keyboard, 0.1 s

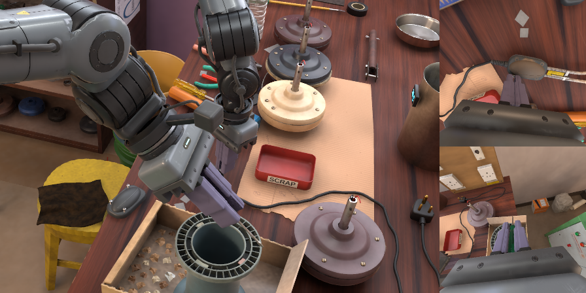R 58 514 461, 69 71 -18, -25 0 -97, 13. L 79 736 780, 0 100 0, -67 0 74, 4. Camera 782, 6 66 75, 100 -9 0

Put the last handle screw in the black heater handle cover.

R> x12 L> r4 q1 x4
